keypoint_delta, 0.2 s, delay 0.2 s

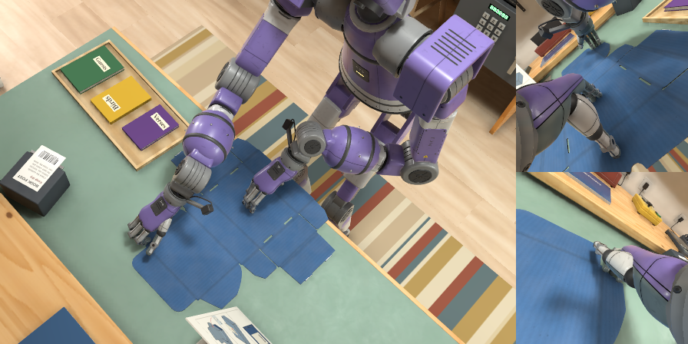R -146 1432 627, -1 100 -1, -87 -1 -50, 0, tips 65 96 80, 23 81 105, 4 88 111, -13 78 106. L 120 1417 748, -3 100 -1, 82 3 58, 96, tips 14 11 123, 21 -102 125, 3 -100 124, -13 -103 122. Base. Camera 2167, 6 87 50, 100 -7 0

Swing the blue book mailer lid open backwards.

R504493502501500501501501501t500500500i500501500m501493499r500500500 L501513500504497503503502503t501496501i500499500m502495502r500499500
